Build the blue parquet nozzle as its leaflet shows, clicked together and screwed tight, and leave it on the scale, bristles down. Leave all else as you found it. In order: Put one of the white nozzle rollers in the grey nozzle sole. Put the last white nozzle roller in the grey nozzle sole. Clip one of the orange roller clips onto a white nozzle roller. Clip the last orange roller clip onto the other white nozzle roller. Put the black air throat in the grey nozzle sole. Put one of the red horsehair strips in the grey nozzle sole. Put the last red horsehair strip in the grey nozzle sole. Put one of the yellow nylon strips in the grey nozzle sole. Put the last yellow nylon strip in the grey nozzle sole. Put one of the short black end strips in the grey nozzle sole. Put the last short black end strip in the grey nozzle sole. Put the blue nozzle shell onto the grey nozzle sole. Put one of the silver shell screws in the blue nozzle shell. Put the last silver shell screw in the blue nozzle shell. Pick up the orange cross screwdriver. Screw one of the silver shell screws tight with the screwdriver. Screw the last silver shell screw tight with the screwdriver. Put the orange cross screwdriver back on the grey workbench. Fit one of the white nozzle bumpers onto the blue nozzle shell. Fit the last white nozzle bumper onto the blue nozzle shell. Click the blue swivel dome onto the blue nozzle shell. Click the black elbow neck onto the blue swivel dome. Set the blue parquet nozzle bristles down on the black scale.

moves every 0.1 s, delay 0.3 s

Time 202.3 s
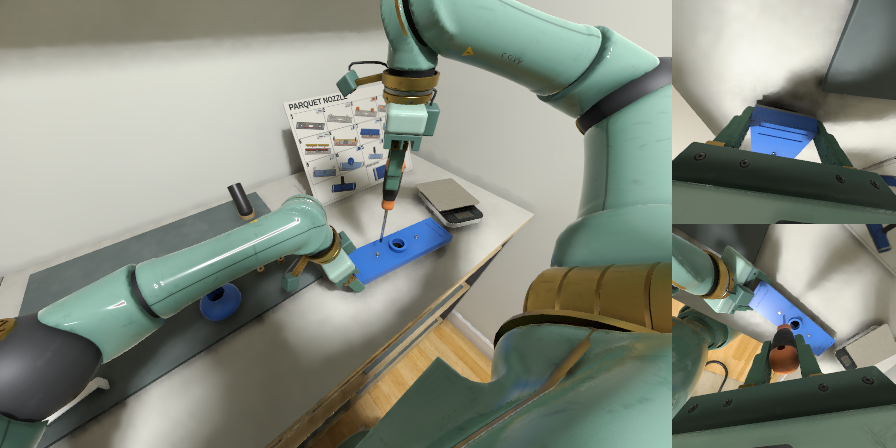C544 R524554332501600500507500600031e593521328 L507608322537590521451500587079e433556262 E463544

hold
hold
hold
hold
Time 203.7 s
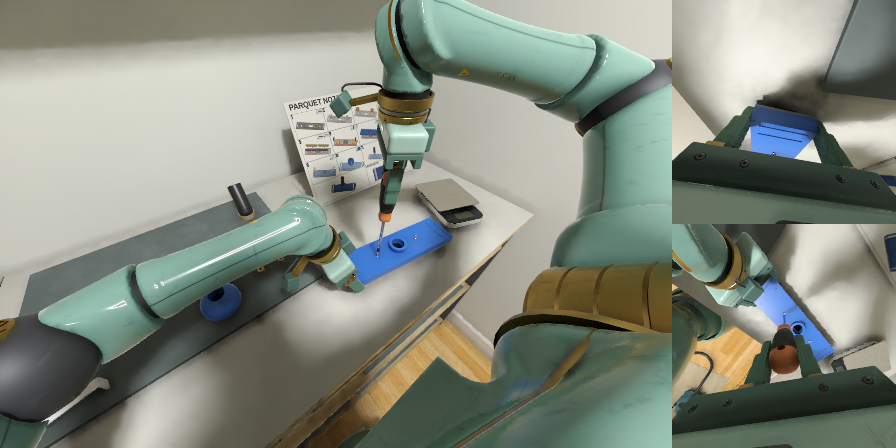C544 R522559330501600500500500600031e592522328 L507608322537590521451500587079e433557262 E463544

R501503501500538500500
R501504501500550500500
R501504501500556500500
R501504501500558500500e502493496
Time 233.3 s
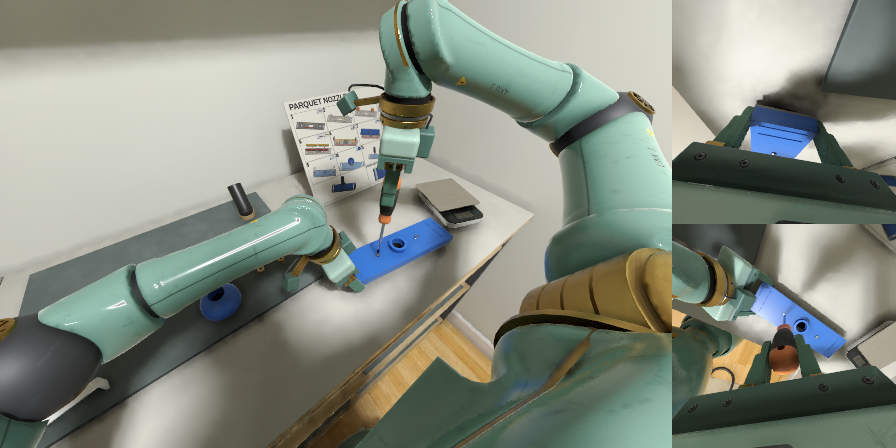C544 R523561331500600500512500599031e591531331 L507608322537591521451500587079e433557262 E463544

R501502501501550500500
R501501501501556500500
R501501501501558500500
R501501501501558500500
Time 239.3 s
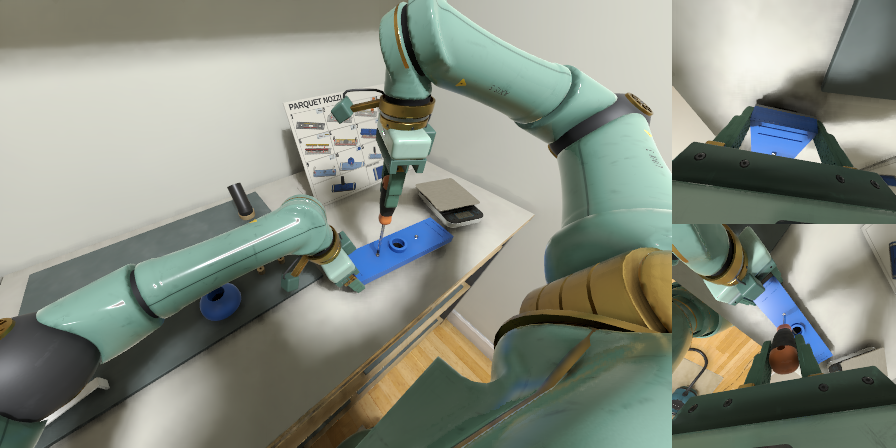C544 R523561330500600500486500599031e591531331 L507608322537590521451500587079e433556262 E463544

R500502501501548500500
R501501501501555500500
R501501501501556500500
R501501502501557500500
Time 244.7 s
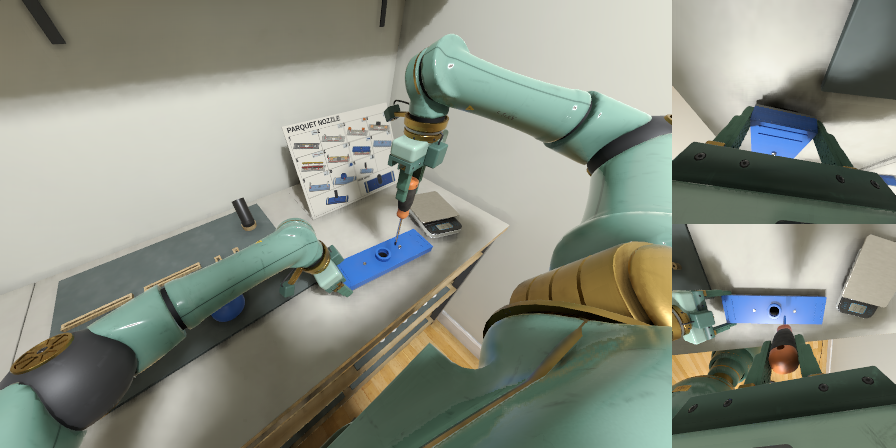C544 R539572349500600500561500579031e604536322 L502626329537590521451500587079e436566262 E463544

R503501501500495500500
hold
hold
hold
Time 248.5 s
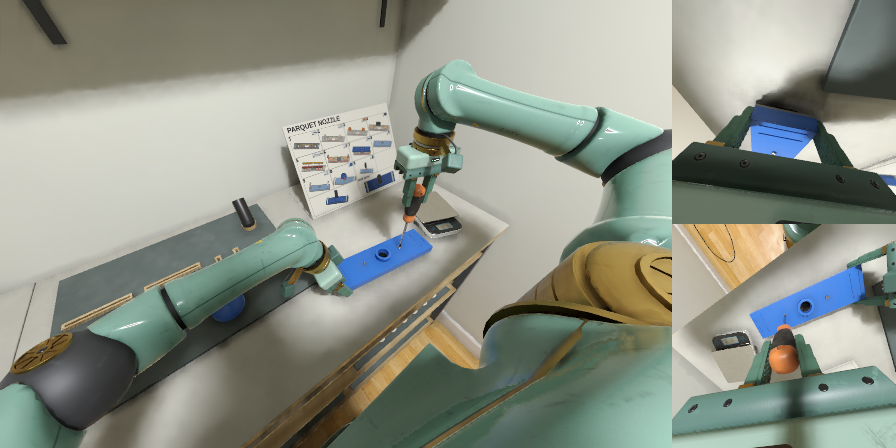C544 R543579351500600500401500488031e607538320 L502626329537590521451500587079e436566262 E463544

R499502500500531500500
R500502500500517500500
R500502500
hold
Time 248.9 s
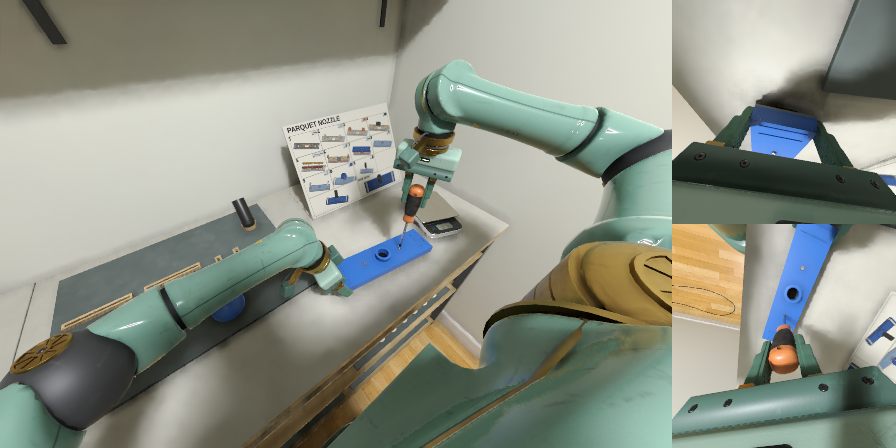C544 R543579351500600500417500556031e607538320 L502626329537590521451500587079e436566262 E463544

hold
R501498500500498501500
R501495500500495501500
R501494500500488500500
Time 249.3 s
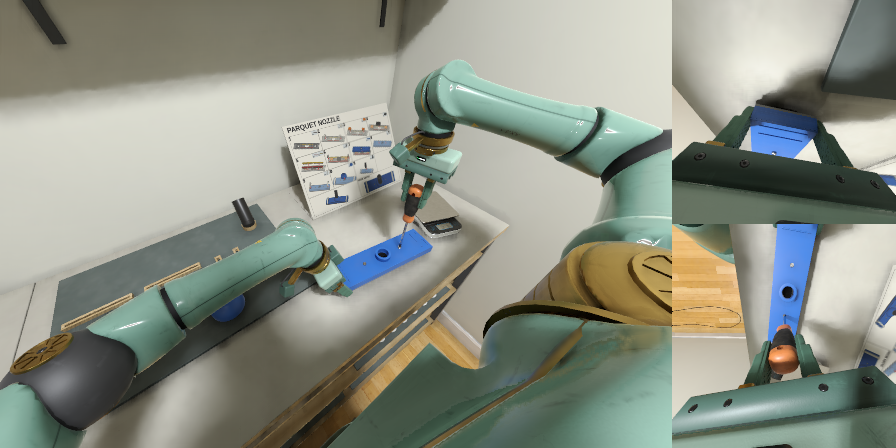C544 R543579351500600500423500564031e607538320 L502626329537590521451500587079e436566262 E463544

R500496500500480500500
R500498500499466500500
R501499499499452500500
R502500499500445499500
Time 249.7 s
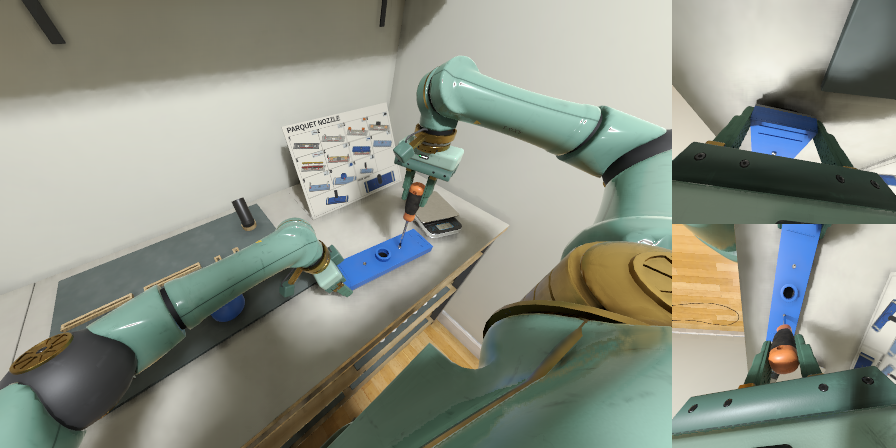C544 R543577351499600500416499554031e607538319 L502626329537590521451500587079e436566262 E463544

R502500500500443499500
R501500500499443500500
R500499501499443500500
R501499501500443500500
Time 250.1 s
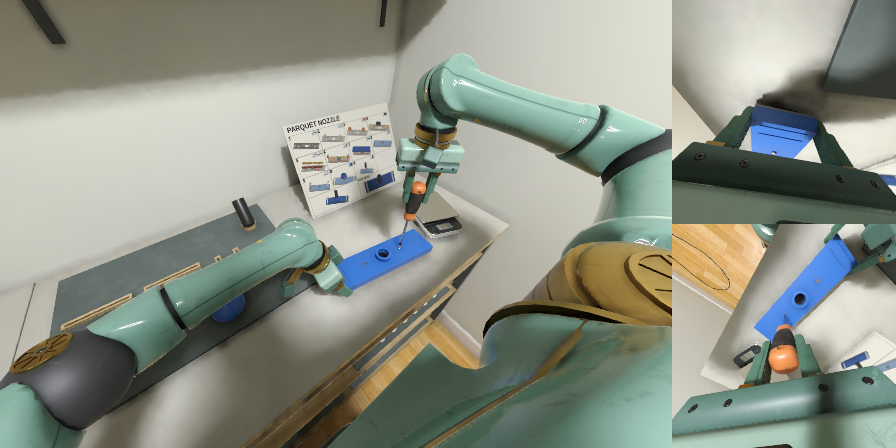C544 R543577351500600499401500487031e607538320 L502626329537590521451500587079e436566262 E463544

R501499500500443499500
R500500500500443499500
R499500501499443500500
R500499501499443500500
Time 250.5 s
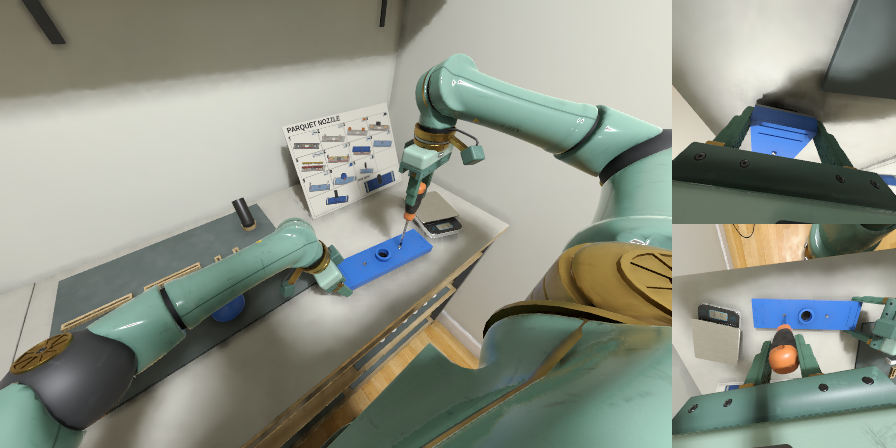C544 R544577351501600500443500417031e607538320 L502626329537590521451500587079e436566262 E463544

R500499501500443500500
R499500500500443500500
R499499500500444500500
R499499500500444500500
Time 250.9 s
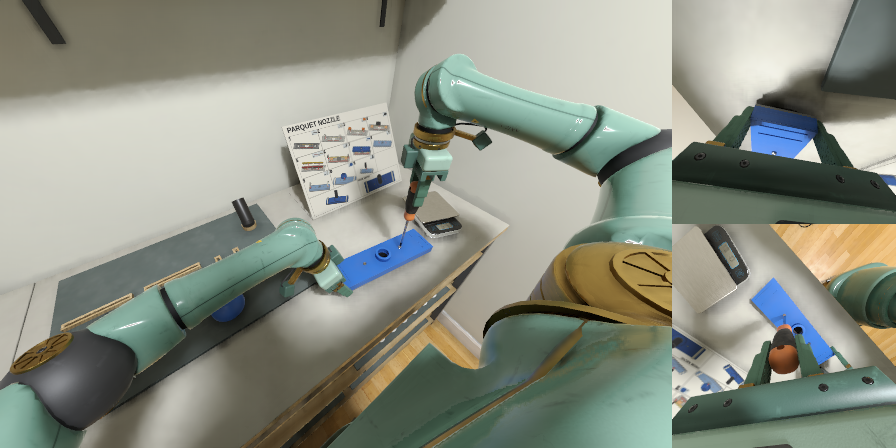C544 R544577352501600500524500403031e606538320 L502626329537590521451500587079e436566262 E463544

R499499500500443500500
R499500500499443500500
R499500500499443499500
R499499499500443500500
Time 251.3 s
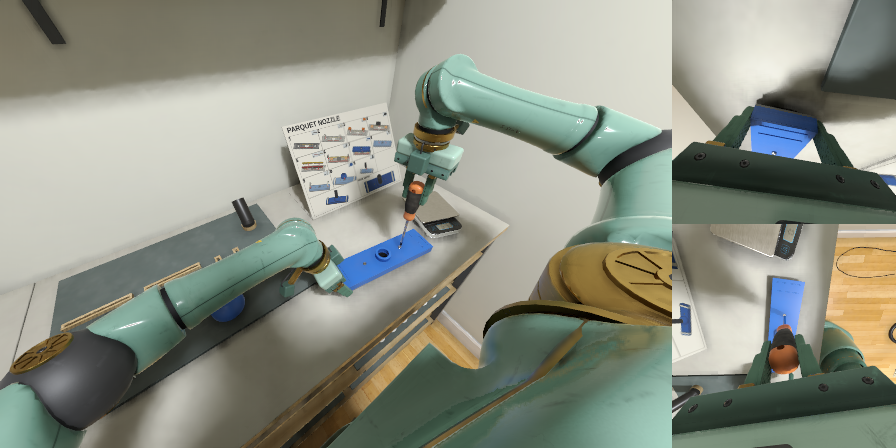C544 R543577352500600502588500452031e606538320 L502626329537590521451500587079e436566262 E463544

R499499498500443500500
R500500499500443500500
R499501499499445500500
R499502499499456500500
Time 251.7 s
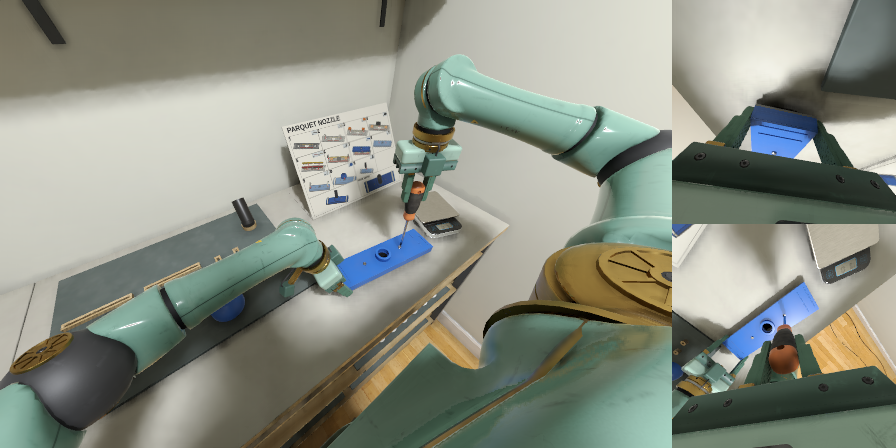C544 R543577352500600502594500533031e607538320 L502626329537590521451500587079e436566262 E463544

R500503499500471500500
R501503499500494500500
R501502500500516500500
R500502501500537500500
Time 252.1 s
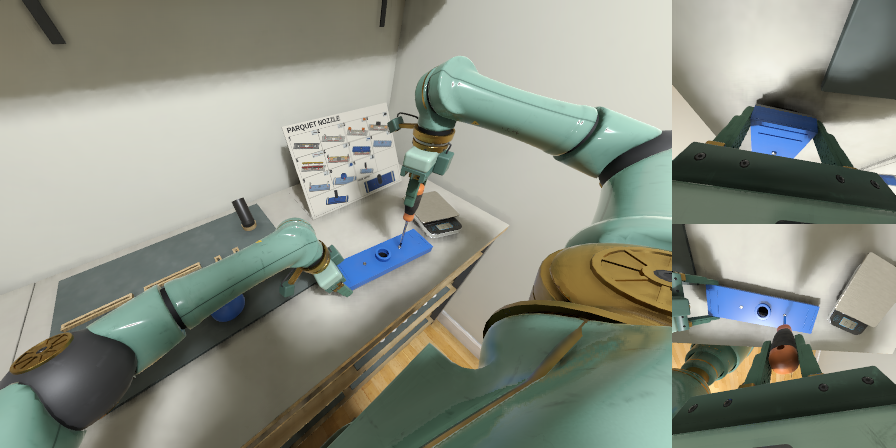C544 R542578352499600501550500586031e607538319 L502626329537590521451500587079e436566262 E463544

R500503501500550500500
R501502500501556500500
R501502500501558500500
R501502501500558500500
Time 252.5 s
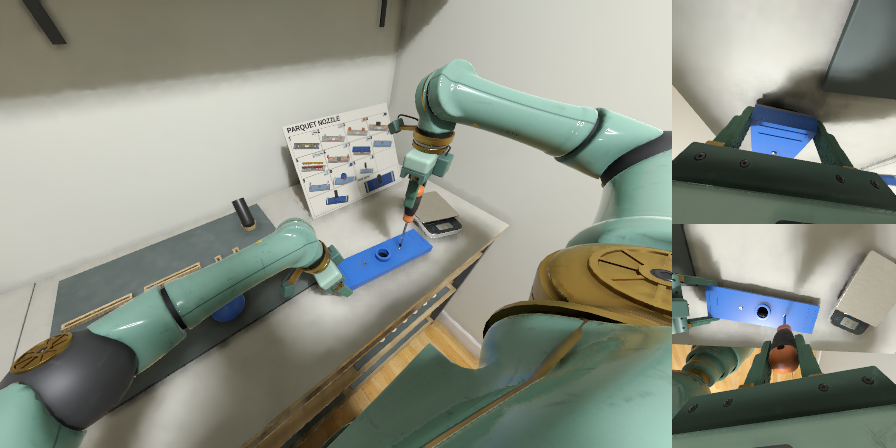C544 R543579352499600501574500567031e607538320 L502626329537590521451500587079e436566262 E463544

R501502501500558500500
R502502500501558500500
R502502499501557500500
R502502499500557500500
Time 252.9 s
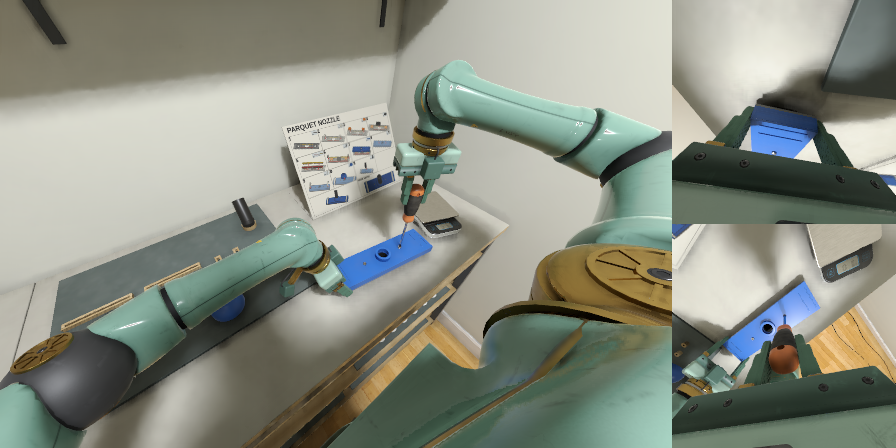C544 R543579352500600501600500490031e607539320 L502626329537590521451500587079e436566262 E463544

R501502499500558499500
R501502499500558499500
R501502499500558500500
R501502499500558500500
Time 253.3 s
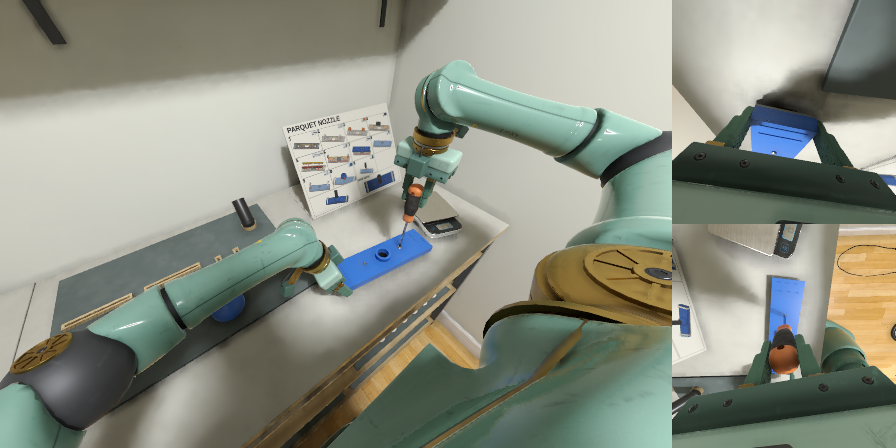C544 R543579352500600502568501426031e607538320 L502626329537590521451500587079e436566262 E463544

R501502499500558500500
R500502498500558500500
R500502498500558500500
R500502499500557500500
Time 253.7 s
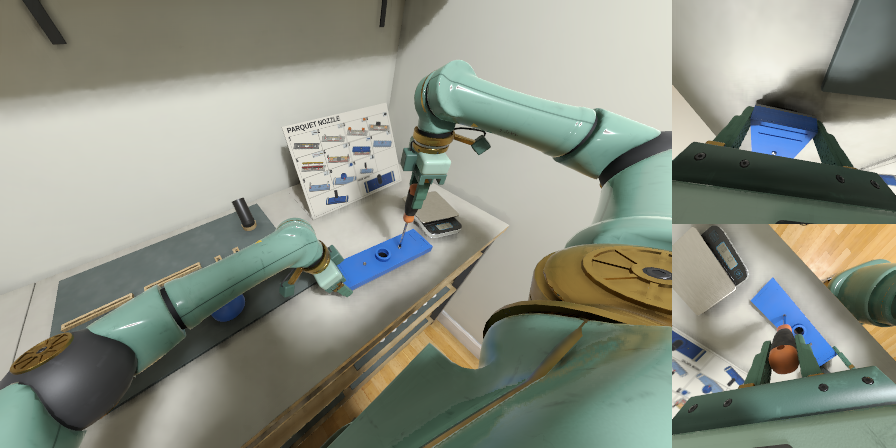C544 R544579352501600500480500402031e607539320 L502626329537590521451500587079e436566262 E463544

R500502499500557500500
R499502499500558500500
R499502499500558500500
R499502499500558500500
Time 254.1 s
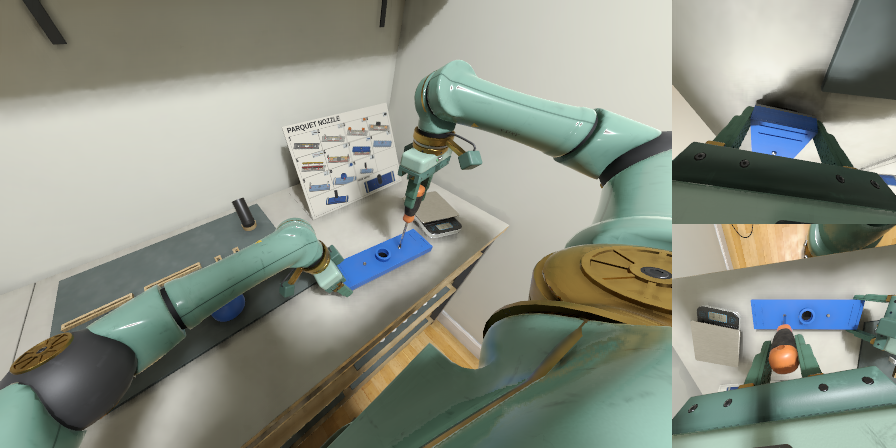C544 R544579351500600500420500440031e607538320 L502626329537590521451500587079e436566262 E463544

R499502499500556500500
R499502500500545500500
R500502500500532500500
R500502500500517500500
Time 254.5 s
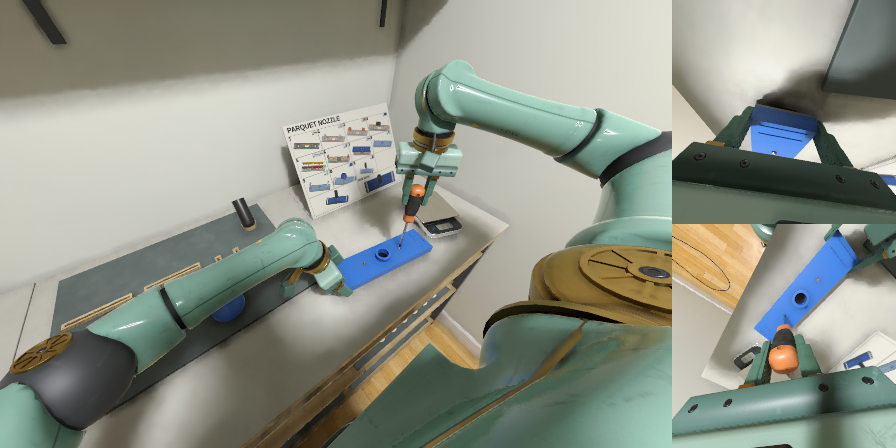C544 R543579351500600499402500520031e607538320 L502626329537590521451500587079e436566262 E463544

hold
hold
R501498500500498500500
R501495500500495500500
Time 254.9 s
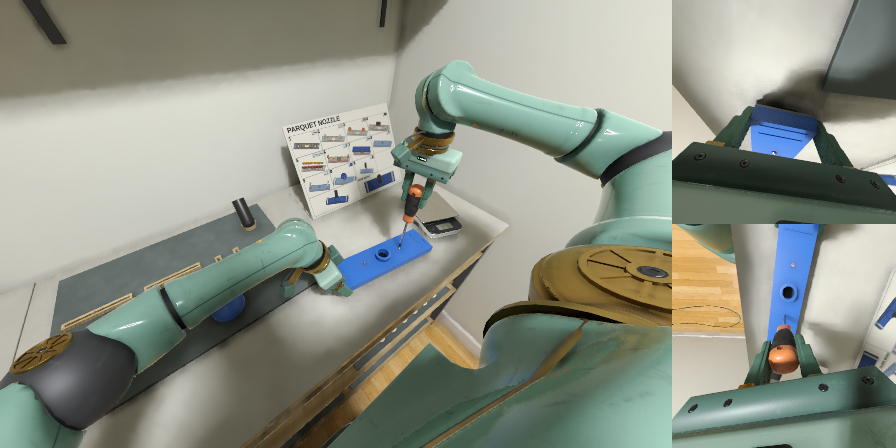C544 R543579351499600499423500564031e607538320 L502626329537590521451500587079e436566262 E463544

R501494500500489500500
R500496499499481500500
R500499499499465500500
R501500500499451500500
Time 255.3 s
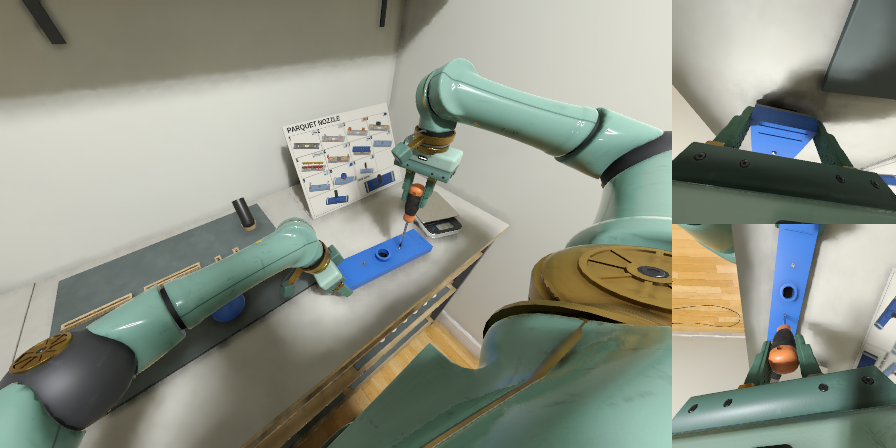C544 R543578351499600499420500560031e607538319 L502626329537590521451500587079e436566262 E463544

R501500500500445500500
R501499500500444500500
R501499500500443500500
R501500500499443499500
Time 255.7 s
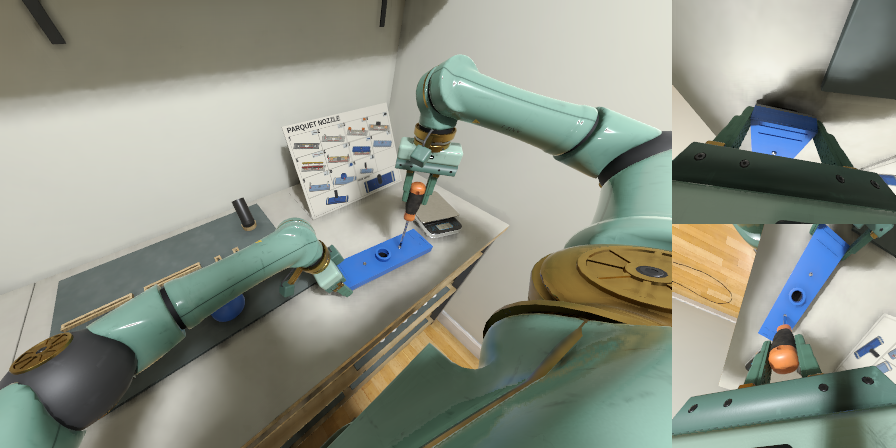C544 R543578351500600498402500518031e607539320 L502626329537590521451500587079e436566262 E463544

R501500501499443499500
R501499501499443500500
R501499501500443500500
R500499501500443500500
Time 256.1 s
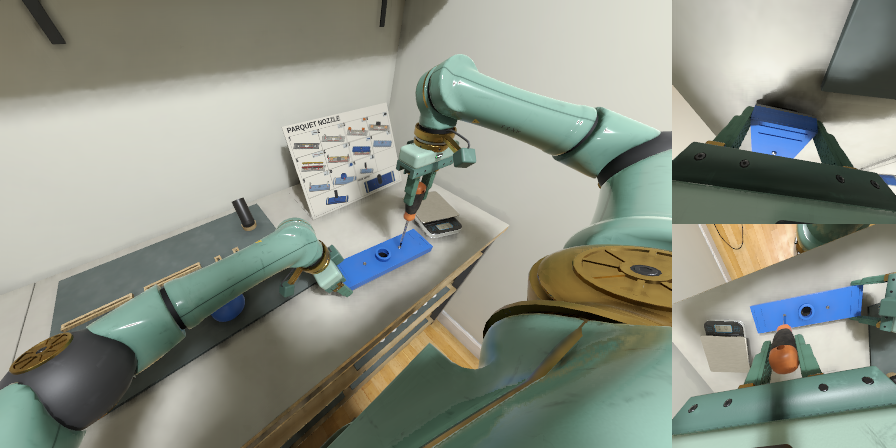C544 R544578351501600499427500431031e606539320 L502626329537590521451500587079e436566262 E463544

R499500501500443500500
R499500501499443500500
R500499500500443500500
R500499500500443500500
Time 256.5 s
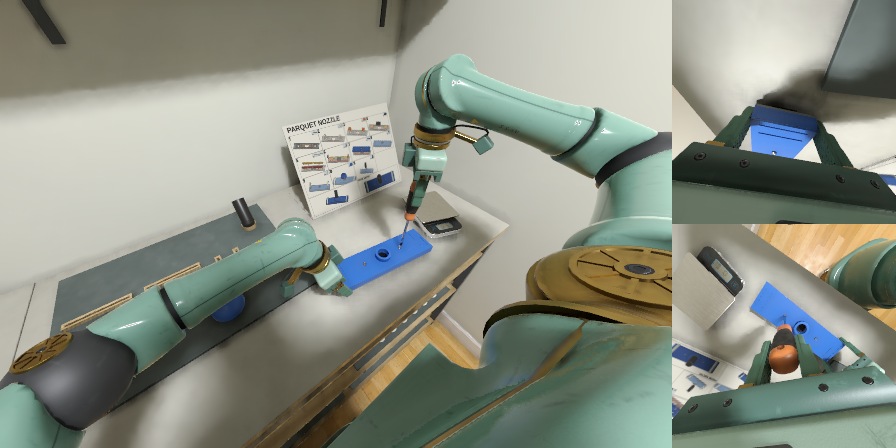C544 R544578352502600500503500400031e606539320 L502626329537590521451500587079e436566262 E463544

R499499500500444500500
R499500500499444500500
R499500500499443500500
R499499500500443500500
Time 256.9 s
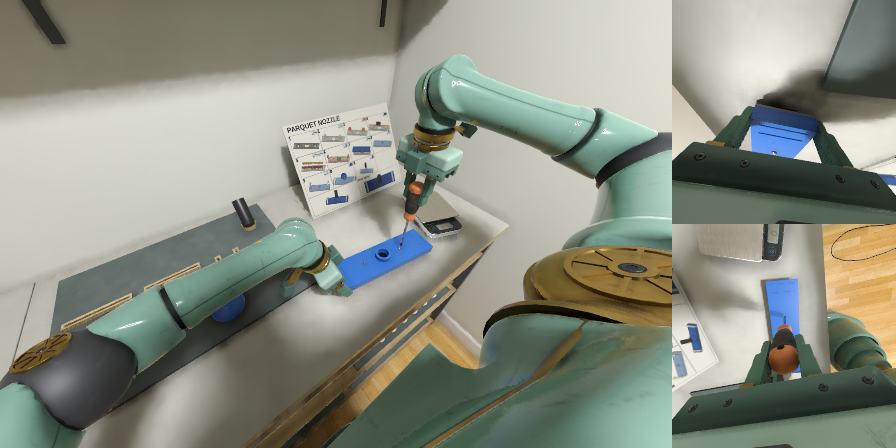C544 R543577352501600502576500435031e606539320 L502626329537590521451500587079e436566262 E463544

R499499499500443500500
R499500499500443500500
R499500499499443500500
R499501499499445500500
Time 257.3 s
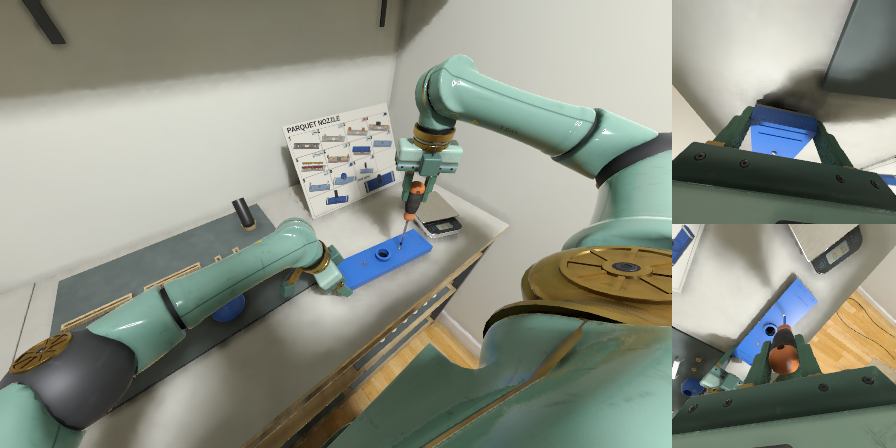C544 R543578352500600502599500513031e606539320 L502626329537590521451500587079e436566262 E463544

R500502499500456500500
R500503499500471500500
R500503499500494500500
R500502500500516500500
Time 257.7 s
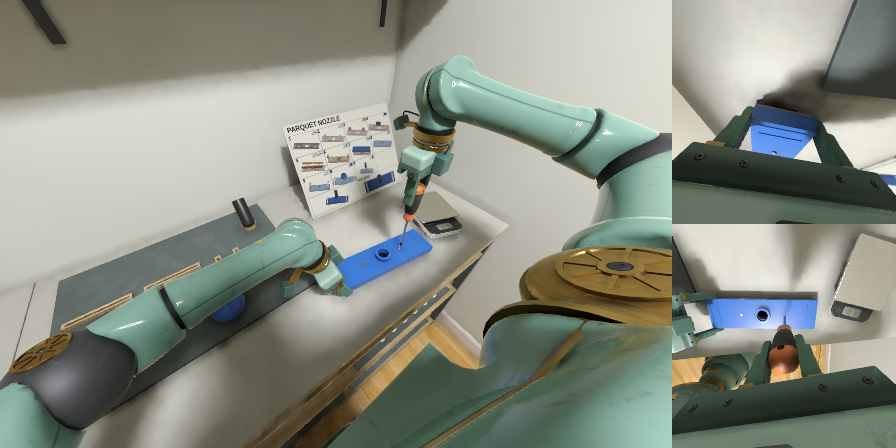C544 R542578352499600501560500580031e607539320 L502626329537590521451500587079e436566262 E463544

R501502501500536500500
R501503501501550500500
R501502501501556500500
R501502501501558500500
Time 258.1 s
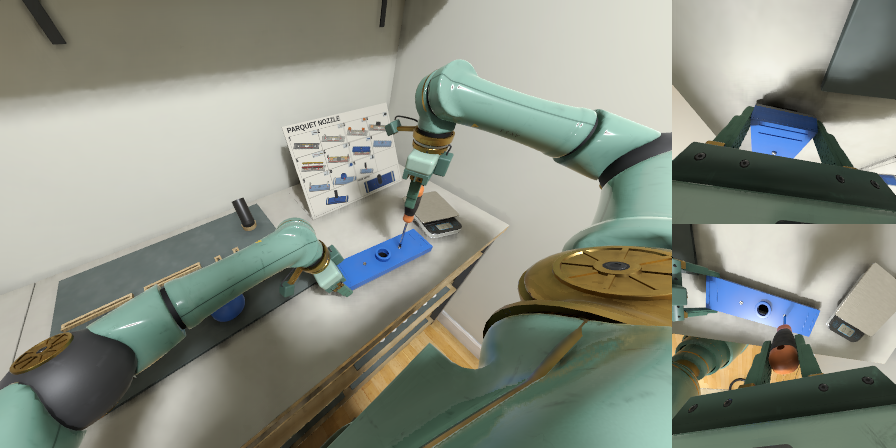C544 R543579352499600501561500580031e607539320 L502626329537590521451500587079e436566262 E463544

R501502501501558500500
R501502500501557500500
R501502500501557500500
R501502500500558500500
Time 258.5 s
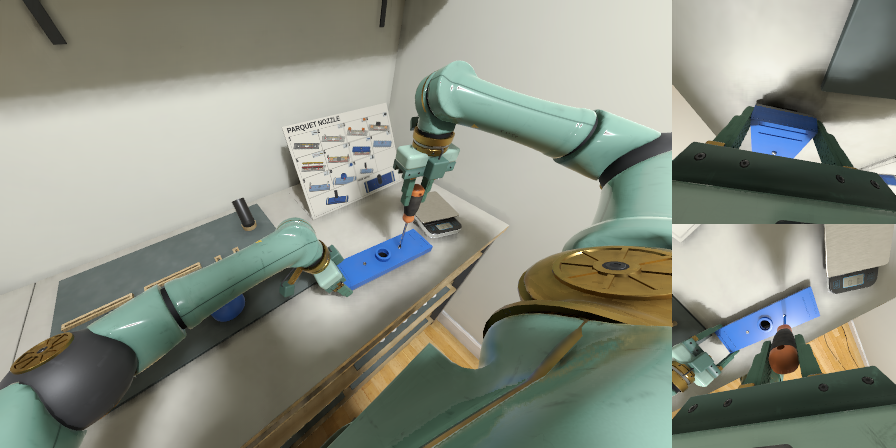C544 R543579352499600502599501511031e607539320 L502626329537590521451500587079e436566262 E463544

R501502500500558500500
R501502499500558499500
R501502499500557499500
R501502499500557500500
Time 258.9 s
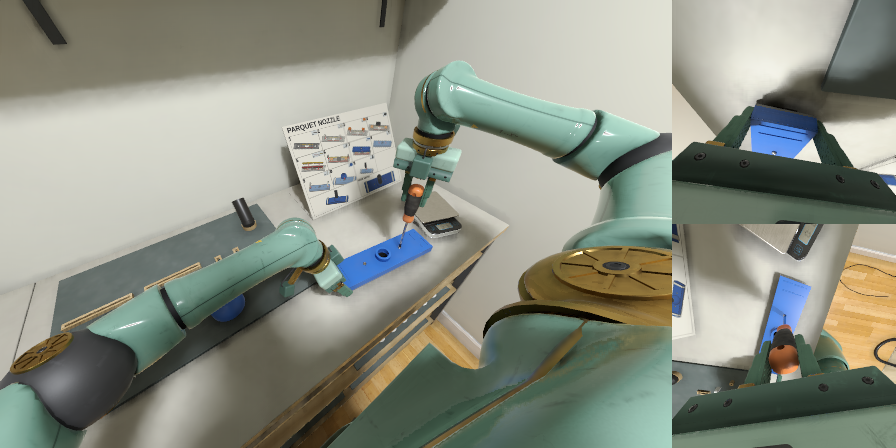C544 R543579352500600502581501442031e607539320 L502626329537590521451500587079e436566262 E463544

R501502499500558500500
R501502499500558500500
R500502499500557500500
R500502498500557500500
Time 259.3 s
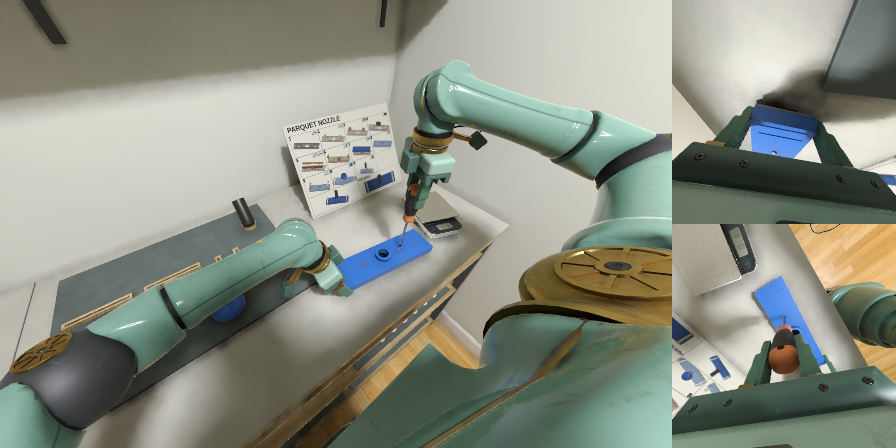C544 R544579352501600500511500401031e606539320 L502626329537590521451500587079e436566262 E463544

R500502498500558500500
R499502499500558500500
R499502499500558500500
R499502499500557500500
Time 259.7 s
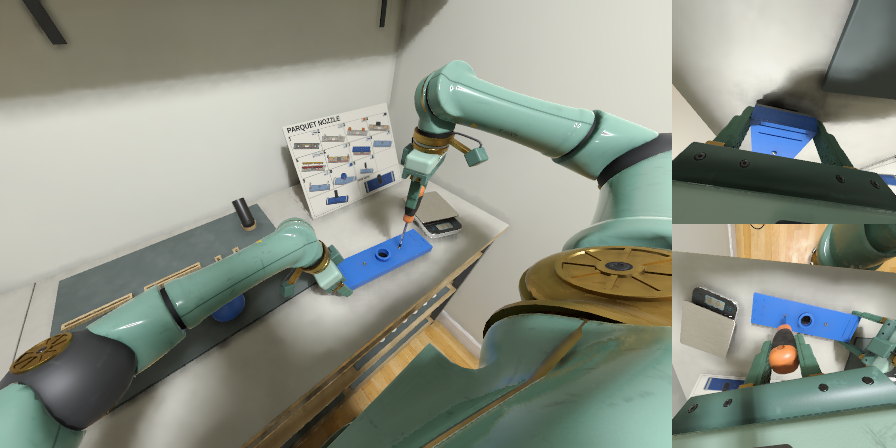C544 R544579351500600499426500432031e607539320 L502626329537590521451500587079e436566262 E463544

R499502499500557500500
R499502500500556500500
R499502500500545500500
R500502500500531500500
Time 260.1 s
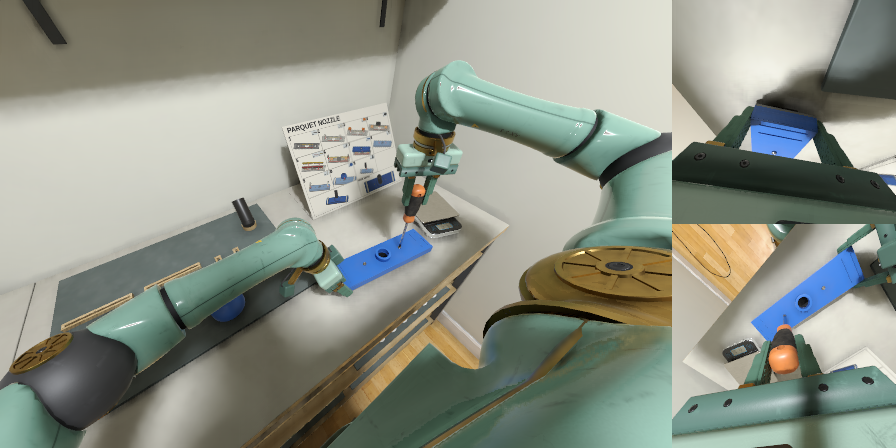C544 R543579351499600499400499509031e607539320 L502626329537590521451500587079e436566262 E463544

R500502500500517500500
hold
hold
hold
